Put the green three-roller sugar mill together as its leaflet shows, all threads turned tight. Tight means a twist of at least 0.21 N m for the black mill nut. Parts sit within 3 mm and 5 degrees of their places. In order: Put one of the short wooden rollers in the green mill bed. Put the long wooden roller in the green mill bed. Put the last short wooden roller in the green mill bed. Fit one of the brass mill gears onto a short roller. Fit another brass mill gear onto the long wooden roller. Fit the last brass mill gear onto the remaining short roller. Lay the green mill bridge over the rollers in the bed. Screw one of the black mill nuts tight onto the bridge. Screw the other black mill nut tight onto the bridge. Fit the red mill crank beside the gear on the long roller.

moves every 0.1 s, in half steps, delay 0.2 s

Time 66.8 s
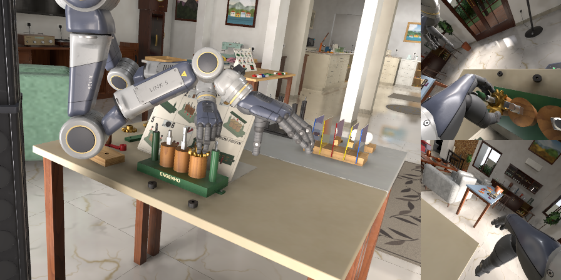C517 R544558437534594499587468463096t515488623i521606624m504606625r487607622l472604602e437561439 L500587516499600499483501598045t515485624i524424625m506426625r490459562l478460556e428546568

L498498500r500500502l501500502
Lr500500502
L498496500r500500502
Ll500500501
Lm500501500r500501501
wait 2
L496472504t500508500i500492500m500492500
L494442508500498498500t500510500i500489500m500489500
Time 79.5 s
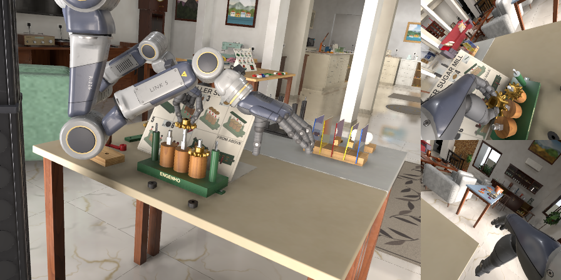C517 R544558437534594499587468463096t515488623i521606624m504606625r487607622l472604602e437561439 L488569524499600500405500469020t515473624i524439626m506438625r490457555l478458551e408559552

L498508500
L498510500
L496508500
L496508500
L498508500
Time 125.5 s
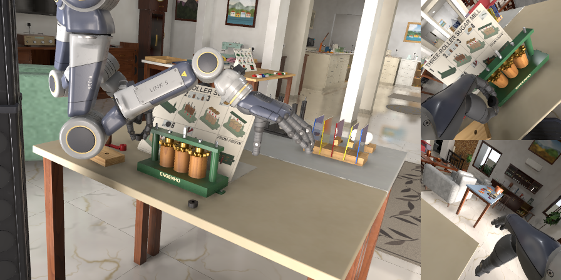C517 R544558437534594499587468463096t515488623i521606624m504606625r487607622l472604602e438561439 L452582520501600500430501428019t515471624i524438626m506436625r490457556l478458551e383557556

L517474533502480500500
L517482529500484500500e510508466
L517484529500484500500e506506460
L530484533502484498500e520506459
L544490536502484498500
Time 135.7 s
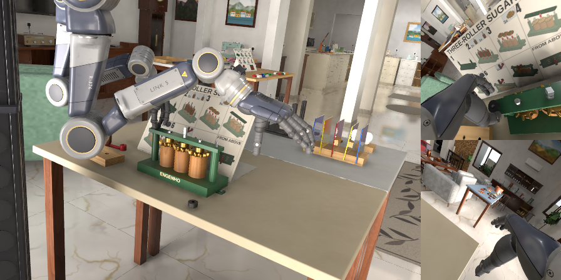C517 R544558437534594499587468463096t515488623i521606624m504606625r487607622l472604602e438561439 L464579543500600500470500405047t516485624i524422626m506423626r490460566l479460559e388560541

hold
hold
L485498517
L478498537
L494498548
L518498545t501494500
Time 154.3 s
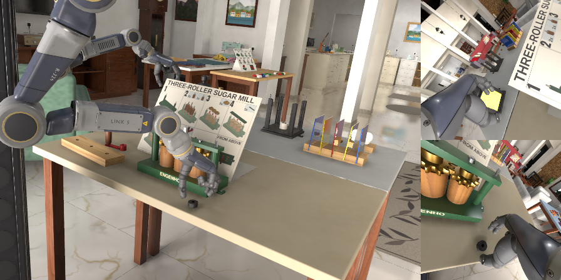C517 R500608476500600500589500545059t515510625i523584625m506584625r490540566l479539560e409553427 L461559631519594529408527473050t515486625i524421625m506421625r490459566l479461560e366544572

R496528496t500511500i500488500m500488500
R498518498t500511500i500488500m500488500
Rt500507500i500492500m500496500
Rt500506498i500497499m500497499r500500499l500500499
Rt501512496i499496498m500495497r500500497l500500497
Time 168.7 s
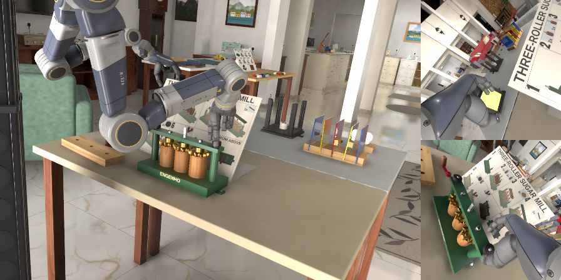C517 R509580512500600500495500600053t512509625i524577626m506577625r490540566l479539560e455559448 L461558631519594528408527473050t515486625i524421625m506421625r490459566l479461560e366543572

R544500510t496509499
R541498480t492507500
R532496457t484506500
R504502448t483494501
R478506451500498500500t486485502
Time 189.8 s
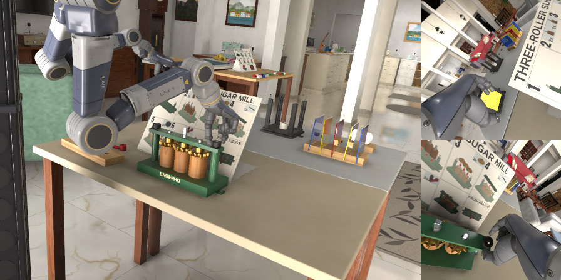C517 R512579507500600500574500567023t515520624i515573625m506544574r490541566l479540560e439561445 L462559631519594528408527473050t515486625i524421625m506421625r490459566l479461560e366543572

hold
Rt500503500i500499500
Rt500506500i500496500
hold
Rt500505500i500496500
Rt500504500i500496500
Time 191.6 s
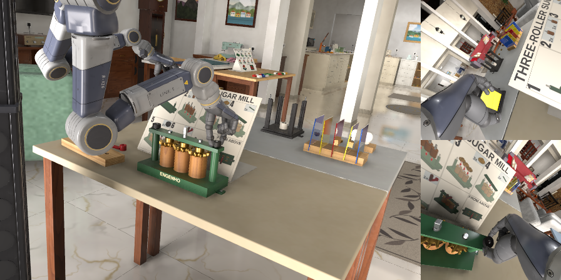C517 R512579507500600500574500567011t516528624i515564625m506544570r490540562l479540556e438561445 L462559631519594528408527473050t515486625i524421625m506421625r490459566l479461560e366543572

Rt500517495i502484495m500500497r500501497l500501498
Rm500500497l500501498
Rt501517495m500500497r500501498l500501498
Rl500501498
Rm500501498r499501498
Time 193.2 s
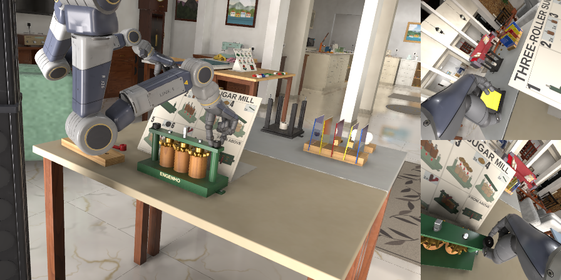C517 R512579507501600500574500567015t515526624i515567625m506545564r490542557l478541552e439561445 L462559631519594528408527473050t515486625i524421625m506421625r490459566l479461560e366543572

Rt488508500i511493500l500500501
Rt497510500i503491499m500500502l500500501
Rt507514499i495486497r500500501l500500501
Rt513517497i491483494
Rt516512498i493487495
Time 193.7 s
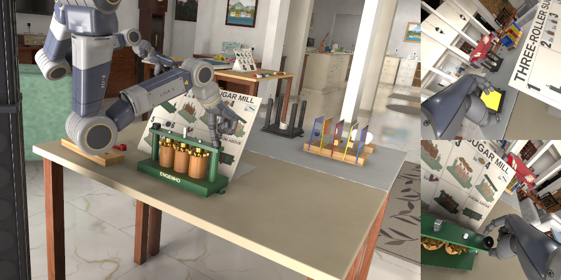C517 R512579507501600500574500567007t499531624i531561625m506545567r490541560l478540555e439561445 L462559631519594528408527473050t515486625i524421625m506421625r490459566l479461560e366543572

Rm500500501r500500501l501500501
Ri494487495
Rt514513496i493487494
Rt515514495
Rt515515494i493486493
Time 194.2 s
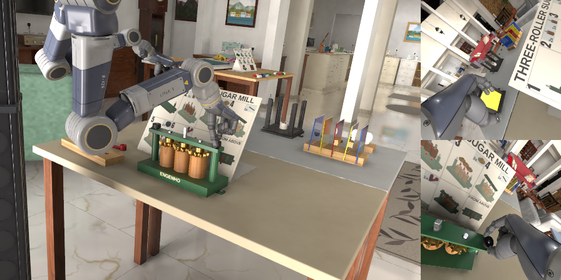C517 R512579507501600500574500567005t504532625i528559625m506545569r490541562l479540556e439561445 L462559631519594528408527473050t515486625i524421625m506421625r490459566l479461560e366543572

Rt515517495
Rt514518495i495485494
hold
Rt509498500i496502500
Rt510495500i498505500
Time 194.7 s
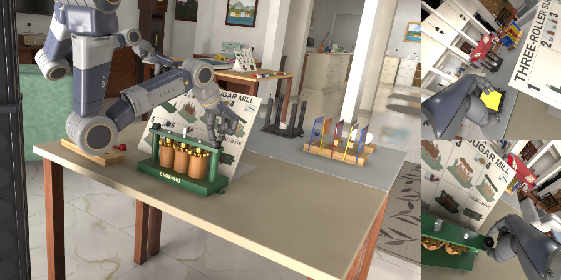C517 R512580507500600500574500568009t506530624i520562625m506545569r490541562l479540556e439561445 L462559631519594528408527473050t515486625i524421625m506421625r490459566l479461560e366543572

Rt509495500i499506500
Rt501497500i503503500
Rt491500500i509500500
Rt486505500i514495500
Rt485508500i513493500
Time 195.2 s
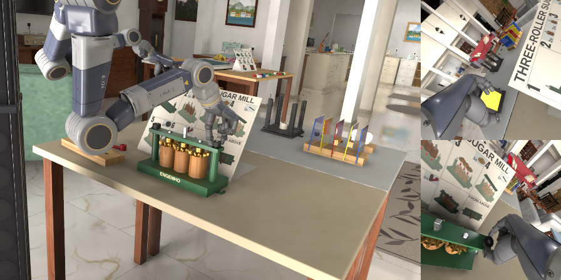C517 R512579507500600500574500567017t515524624i516568625m506545569r490541562l479540556e438561445 L462559631519594528408527473050t515486625i524421625m506421625r490459566l479461560e366543572

Rt493509500i506492499
Rt504512500i498488498
Rt512516498i492484495
Rt514517497i492484494
Rt515512498i493487495
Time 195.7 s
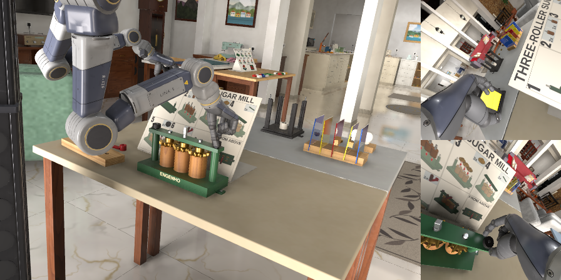C517 R512579507500600500574500567004t500533624i530559625m506545569r490541562l479540556e439561445 L462559631519594528408527473050t515486625i524421625m506421625r490459566l479461560e366543572

Ri493487495
R498500498t515512497i493487494
Rt515514496i493486494
Rt515515495i493486494
Rt515516495
Rt515517494i495485494
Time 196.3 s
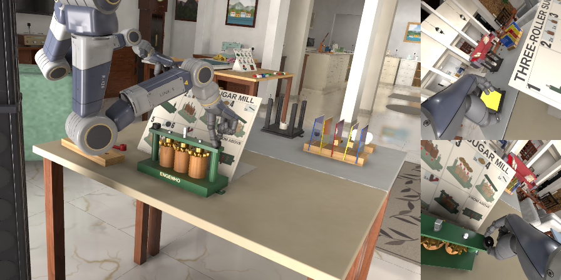C517 R512579507501600500574500567006t505531625i525560625m506545569r490541562l479540556e438561445 L462559631519594528408527473050t515486625i524421625m506421625r490459566l479461560e366543572

hold
Rt515518494
Rt510512497i499489496
Rt509501500i498500499
Rt509494501i497506500
Ri498505500
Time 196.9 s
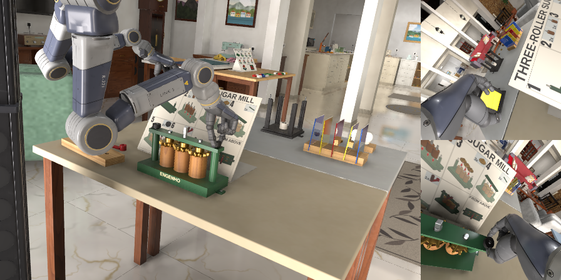C517 R512580508500600500574499568010t506529624i517563625m506545569r490541562l479540556e438561445 L462559631519594528408527473050t515486625i524421625m506421625r490459566l479461560e366543572

hold
hold
hold
hold
Rt500501500i500501500m500499503r500500502l500500501
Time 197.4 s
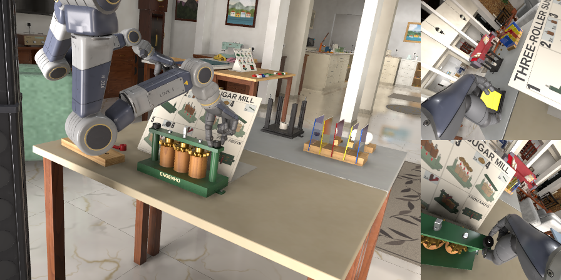C517 R512580507500600500574500567018t515523625i515568625m506545569r490541562l479540556e438561445 L462559631519594528408527473050t515486625i524421625m506421625r490459566l479461560e366543572

Rm500499504l500499503
Rm500499504
Rt500498500i500502500r500500502l500499502
Ri500502500l500500501
R500500498m500500501r500500502
Rr500499501
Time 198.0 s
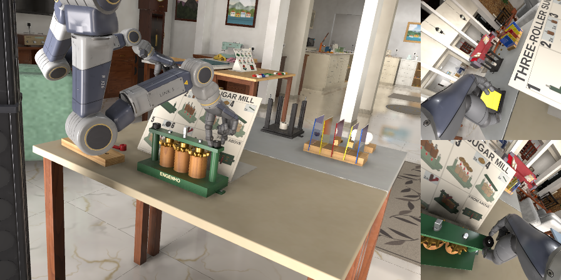C517 R512580507500600500574500567018t515524625i515570625m507543573r490541564l479539559e438561445 L462559631519594528408527473050t515486625i524421625m506421625r490459566l479461560e366543572

R498502496
hold
R498500498
hold
R500500498
R500502498
hold
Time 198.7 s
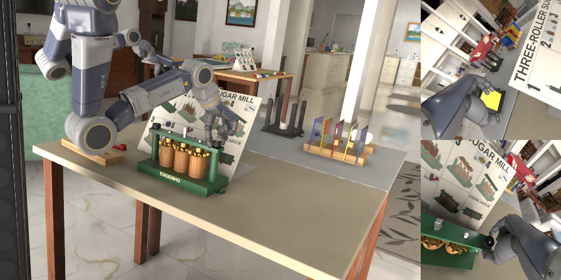C517 R512580507500600500574500567020t515522624i515572625m507543574r490540566l478539559e438561445 L462559631519594528408527473050t515486625i524421625m506421625r490459566l479461560e366543572

hold
R498500498
hold
R498502498
hold
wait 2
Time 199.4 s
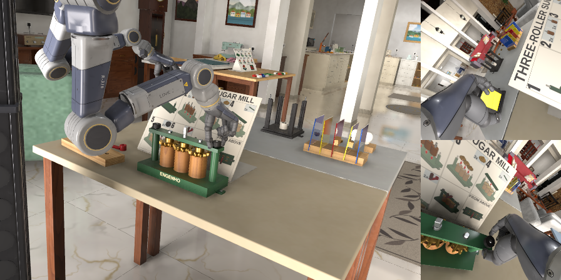C517 R512581507500600500574500567020t515522624i515572625m507543574r490540566l478539559e438561444 L462559631519594528408527473050t515486625i524421625m506421625r490459566l479461560e366543572

R500496498
hold
R500496496
R498494496
hold
R498496498
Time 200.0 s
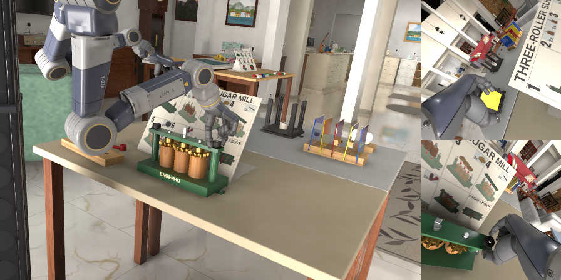C517 R512580507500600500574500567020t515522624i515572625m507543574r490540566l478539559e438561445 L462559631519594528408527473050t515486625i524421625m506421625r490459566l479461560e366543572

hold
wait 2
Rt500506500i500495500
hold
Ri500495500
Rt500505500i500495500
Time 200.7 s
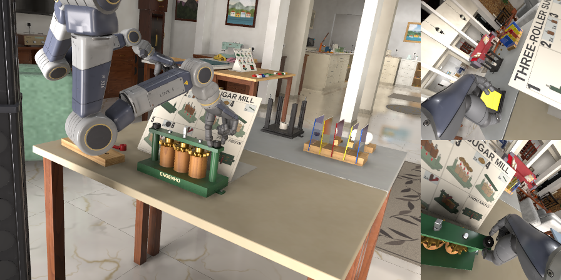C517 R512580507501600500574500567019t515523625i515571625m507543574r490540566l478539559e438561445 L462559631519594528408527473050t515486625i524421625m506421625r490459566l479461560e366543572

Rt500499500i500495500
Rt500503499i500497499
Rt500509497i501491497m500500498r500500499l501500499
Rt501516495i502486495m500500497r500500497l501500497
Rt502518495i503484495m500500497
Rt501517495m500500497r500500497
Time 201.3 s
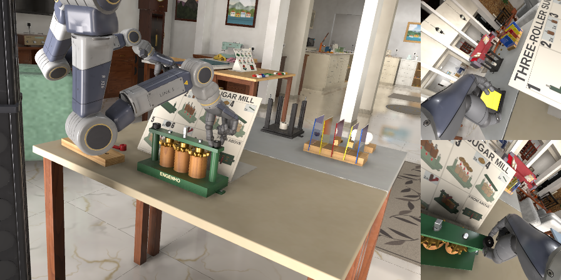C517 R512580507500600500574500567012t515527624i515565625m507543574r490540566l479539559e438561445 L462559631519594528408527473050t515486625i524421625m506421625r490459566l479461560e366543572

Rm500500497r500500497l501500498
Rm500500497l501501498
Rm500500497r500500497l500500498
Rm500500497r500500497l500500498
hold
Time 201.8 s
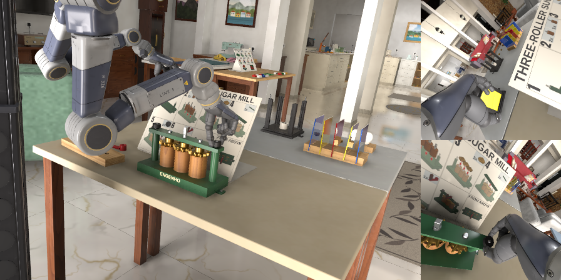C517 R512580507500600500574500567011t516528624i516565625m507544569r490540561l479539555e438561445 L462559631519594528408527473050t515486625i524421625m506421625r490459566l479461560e366543572

Rm500500497r500501498l500501498
hold
hold
Rm500501498r499501499l500501499
hold
hold
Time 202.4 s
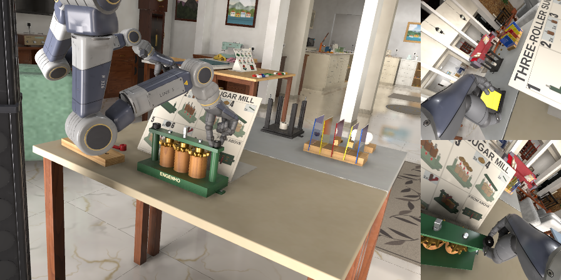C517 R512580507501600500574500567011t516528624i516565625m507544564r491541558l479540552e438561445 L462559631519594528408527473050t515486625i524421625m506421625r490459566l479461560e366543572

R500498498500506500500r500501499l500501499
R500498498500518500500
R498498498500528500500
R498498498500530500500
R500498498500530500500
R500498498500530500500t505517495r500501500
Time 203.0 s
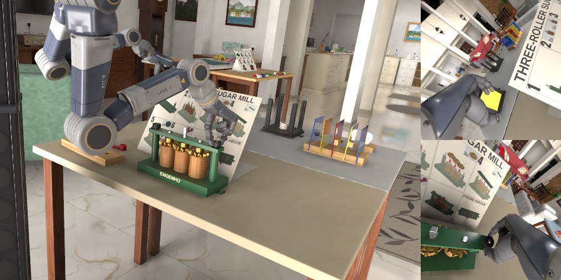C517 R512580507500600500584500555011t513529624i516565625m507545563r490542556l478542551e438561444 L462559631519594528408527473050t515486625i524421625m506421625r490459566l479461560e366543572

R500498498500530500500
R500498498500530500500
R498498498500530500500
R498498498500530500500t508517495
R498498498500530500500
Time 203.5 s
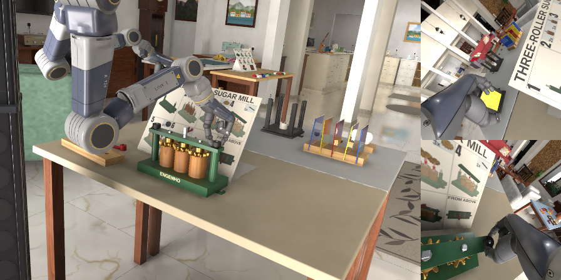C517 R512580507500600500596500529010t511529624i517564625m507545563r490543556l478542551e439561446 L462559631519594528408527473050t515486625i524421625m506421625r490459566l479461560e366543572

R498498496500530500500t511517495
R500498496500526500500
R500500496500518500500
R498500498500514500500
R498498498500512500500t512518495
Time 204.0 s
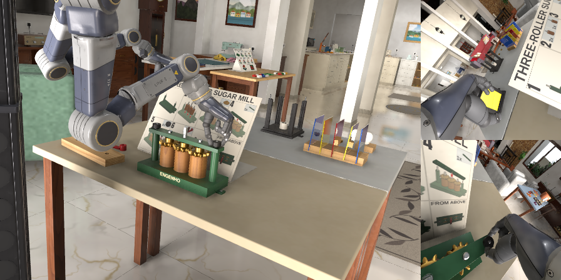C517 R512580507500600500600500503011t510528624i517564625m507545563r490543556l478542551e439560450 L462559631519594528408527473050t515486625i524421625m506421625r490459566l479461560e366543572

R498500496500510500500
R498500496500512500500t514518495i500486495
R498498500500512500500
R500498504500510500500
R498498502502510500500i502488497
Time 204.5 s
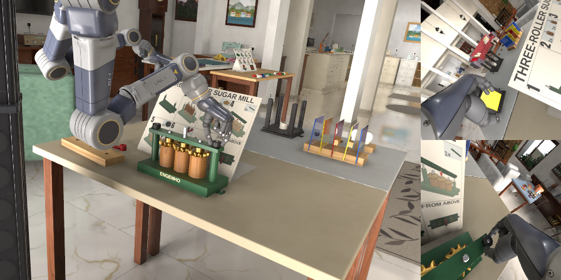C517 R512580506500600499600499492010t514529624i516563625m507545563r490543556l478542551e440560452 L462558631519594528408527473050t515486625i524421625m506421625r490459566l479461560e366543572

R498498500502514500500
R498498500500522500500
R498498502500528500500
R500498504502524500500
hold
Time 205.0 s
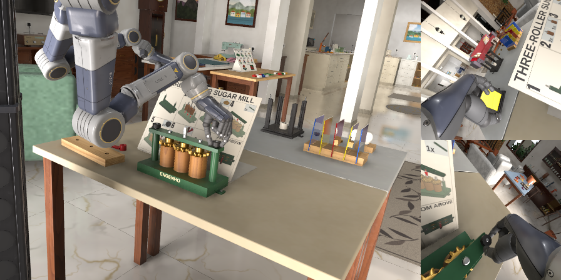C517 R512580505500600499597500477009t515530624i516564625m507545563r490543556l478542551e440559455 L462559631519594528408527473050t515486625i524421625m506421625r490459566l479461560e366543572

hold
hold
hold
R502498506502514498500
R500498504502542498500
R500498502502560500500
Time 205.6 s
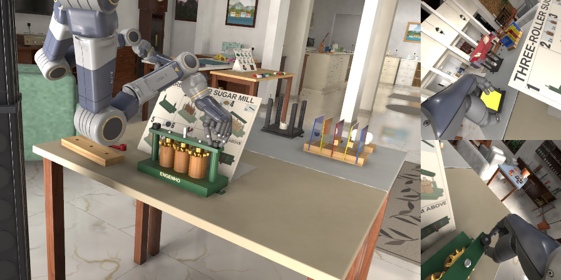C517 R511580505500600499595500469008t515530624i515562625m507545563r490543556l478542551e440559457 L461558631519594529408527473050t515486625i524421625m506421625r490459566l479461560e366543572

R502498502500562500500t509515495
R502496502500558498500i501491497
R502496500502554498500
R504496496502552500500
R506496496502544500500
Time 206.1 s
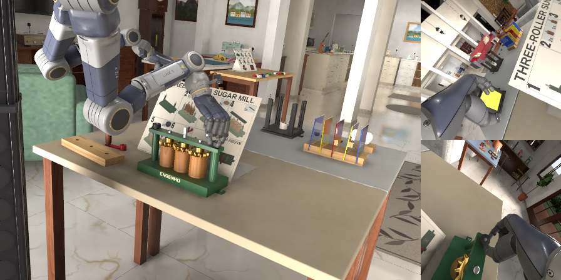C517 R510580504500600499573500431006t514531623i516560624m507545563r490543556l478542551e443555469 L461559631519594528408527473050t515486625i524421625m506421625r490459566l479461560e366543572

R506498498500534498500t509514495i500496498
R506498496500530498500i500497499
R506496494502528498500t510513496i500498499
R506496494502528498500
R506498494500528498500
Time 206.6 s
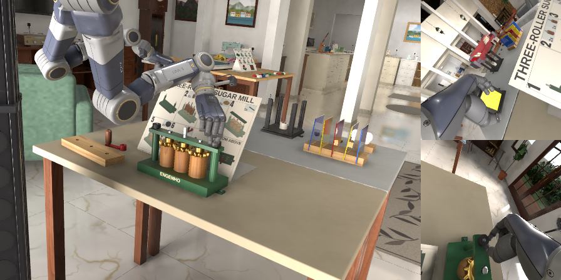C517 R509580504500600499537499407001t514533623i517555622m507545563r490543556l478542551e445550478 L461559631519594528408527473050t515486625i524421625m506421625r490459566l479461560e366543572

R506498494500528500500
R506496494500530500500
R504498494500536498500t503514496i501493498
R504498492500540498500
R504496494500542498500
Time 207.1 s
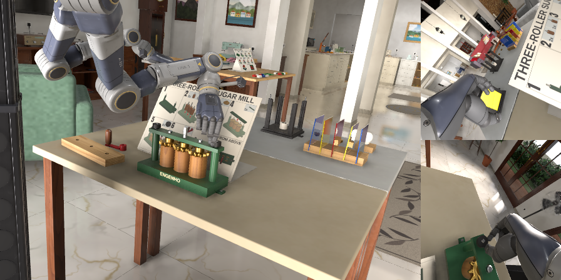C517 R508579505499600500512500401001t514534623i517554622m507545563r490543556l478542551e443544487 L461559631519594528408527473050t515486625i524421625m506421625r490459566l479461560e366543572

R502498496500544498500t505512497i501495499
R500498496500544498500i501495498
R500498496500548500500t506510497i501495498
R500498496502550500500t507510497i501494498
R500500498502552498500
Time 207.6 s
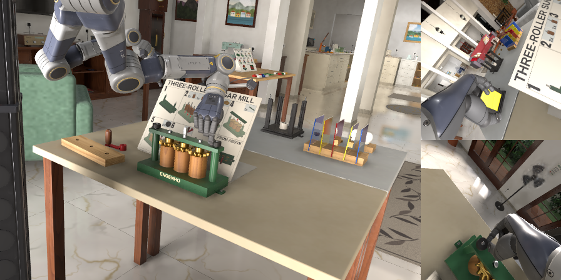C517 R508579505500600499473500404000t510541621i518550622m507545563r490543556l478542551e445533498 L462559631519594528408527473050t515486625i524421625m506421625r490459566l479461560e366544572

R500500498500542500500t505495503i498509504m499499508r500498507l501497506
R500498496500492500500t505497503i499505503m499499512r500497510l501497509
R500500496t505498503i499503503r500498509
Rt505500502i500498501
Rt504502501i500496500
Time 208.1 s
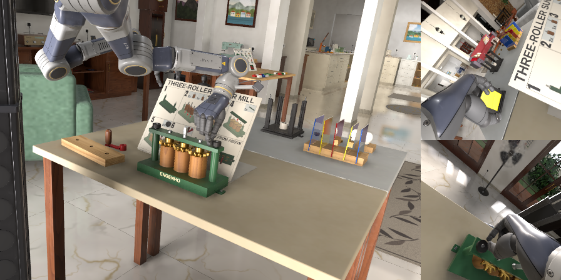C517 R507579505500600500446500416000t510542622i517556625m506543569r490540562l479539556e449524504 L462559631519594528408527473050t515486625i524421625m506421625r490459566l479461560e366544572

Rt504502500i501495499
R500500498t504506498i501491497m500500499r500500499l500500499
Rt504500499i501497498
R500500496t503489501i499509500
Rt503481501i499518500m500500501r500500501l500500501
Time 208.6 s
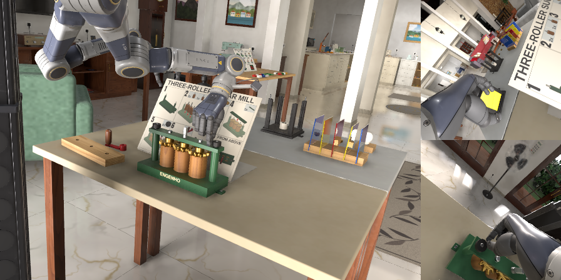C517 R507579505500600500449500414000t512543624i517553626m506544574r490540566l479539560e448525503 L462559631519594528408527473050t515486625i524421625m506421625r490459566l479461560e366543572

Rt503480501i498517500m500500501r500500501l500500501
Rt504481501
Rt505482501
Rt506481501
Rt507481502
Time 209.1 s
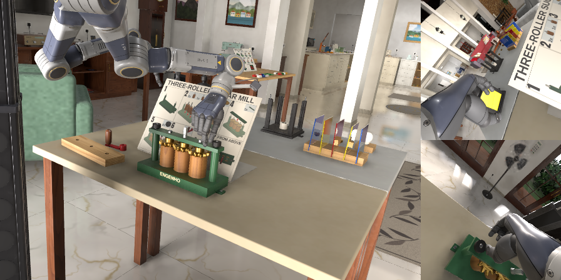C517 R506579505500600500449500414008t511533623i515569625m506544575r490540566l479539560e447525503 L461559631519594528408527473050t515486625i524421625m506421625r490459566l479461560e366543572

Rt507490501
Rt504497501
Rt499507500
Rt497510500
Rt496510500
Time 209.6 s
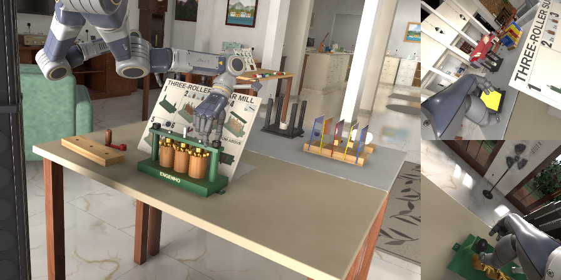C517 R507579505500600500449500414031t519511624i515571625m506544575r490540566l479539560e448525503 L462559631519594528408527473050t515486625i524421625m506421625r490459566l479461560e366543572

Rt498510500
R500500496500498500500t500508499
R502500496500478500500
R506498498500452500500t501506499
R506498500500442500500t502505500
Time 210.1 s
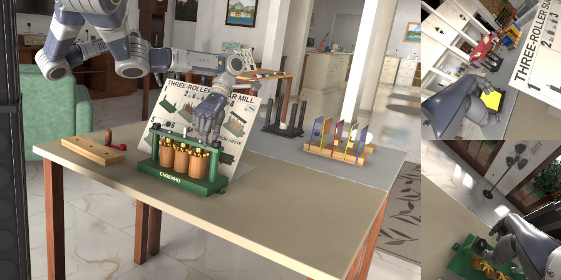C517 R507579506500600500450500413021t513521625i515571625m506544575r490540566l479539560e448525503 L462559631519594528408527473050t515486625i524421625m506421625r490459566l479461560e366544572

R504498500500440500500
R502500502500440500500t502502500
R502500502500440500500t501500500
R502500502500440500500t500497500
R500498500500442500500t499496500
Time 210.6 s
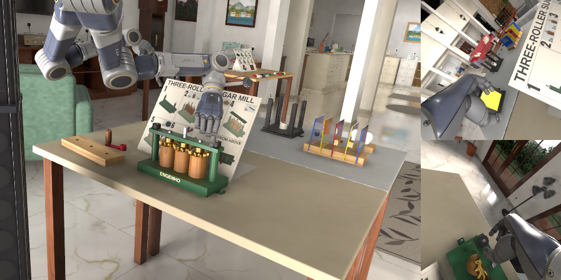C517 R509579506500600500501500400016t515526624i515571625m506544575r490540566l479539560e439533498 L462559631519594528408527473050t515486625i524421625m506421625r490459566l479461560e366543572

R500498500500444500500
R500500500502464498500
R500500498502488500500
R500498498500498500500
R500500498
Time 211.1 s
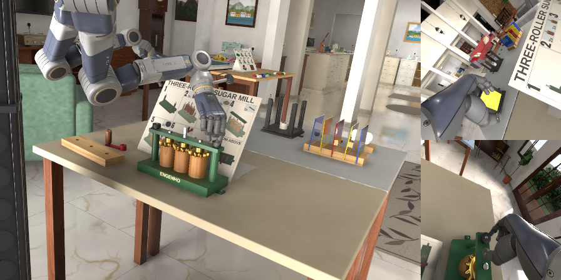C517 R509579507500600500547500412019t515523624i515571625m506544575r490540566l479539560e430542489 L462559631519594528408527473050t515486625i524421625m506421625r490459566l479461560e366543572

R500500498
hold
R500498496
hold
hold
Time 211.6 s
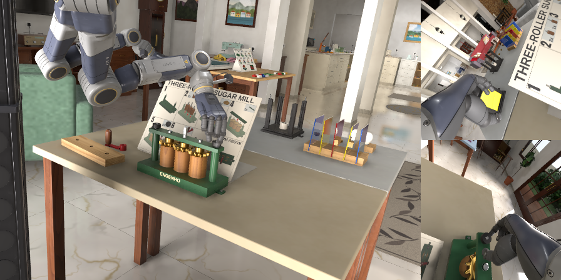C517 R510579507500600500549500413020t515523624i515571625m506544575r490540566l479539560e430542489 L462559631519594528408527473050t515486625i524421625m506421625r490459566l479461560e366543572

hold
Rt500505500i500496500
hold
Ri500496500
Rt500504500i500501500
Rt500503500
Rt500503500
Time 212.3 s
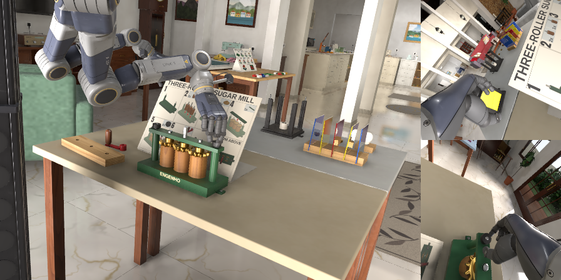C517 R510579507500600500549500413014t515527624i515569625m506543574r490540566l479539560e431542489 L462559631519594528408527473050t515486625i524421625m506421625r490459566l479461560e366543572

Rt500503500
Rt500503500
Rt500503500
Rt500503500
Rt500503500
Rt500503499i500495499m500500499r500500499l500500499
Rt501506498i501492499m500500497r500500497l501500497
hold
Rt501506498i501493498m500500497r500500497
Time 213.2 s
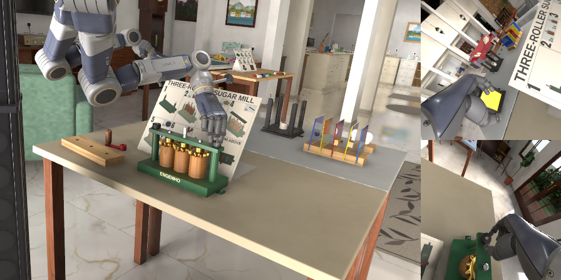C517 R510579507500600500549500413009t515533624i515570625m506544574r490540566l479539560e431542489 L462559631519594528408527473050t515486625i524421625m506421625r490459566l479461560e366543572

Ri501493498m500500497r500500497l500500497
Rt501508498i501492498m500500497r500500497
Rt502509498i501490498m500500497r500500497
Rt502510497i501489498m500500497r500500497l501501498
Rt503511496i502488497m500500497l501501498
R500500498t502513495i502486496m500500497r500501498l500501498
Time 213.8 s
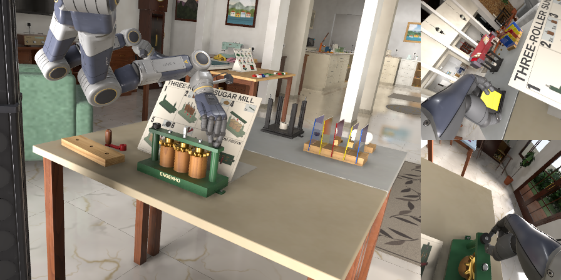C517 R509579507500600500549500413005t514536623i515567625m506544569r490540560l479539555e430542489 L462559631519594528408527473050t515486625i524421625m506421625r490459566l479461560e366543572

Rm500500497r500501498l500501498
R500498500t503513496i502486496
Rm500501498r499501499l500501499
hold
hold
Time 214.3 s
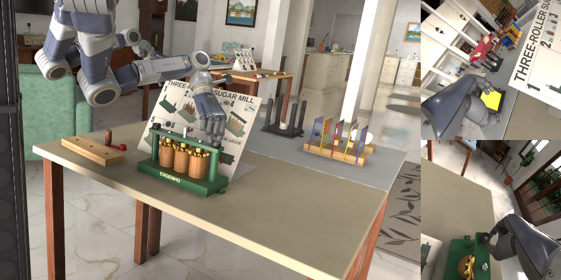C517 R509579506500600500549500413000t513539622i515564624m506544564r491541557l479541552e430542488 L461559631519594528408527473050t515486625i524421625m506421625r490459566l479461560e366543572

R502498500500504500500t504512496i503487496r500502499
R500498498500512500500
R500498498502518498500
R500498500502520498500
R500498500500520500500
R500498498500522500500
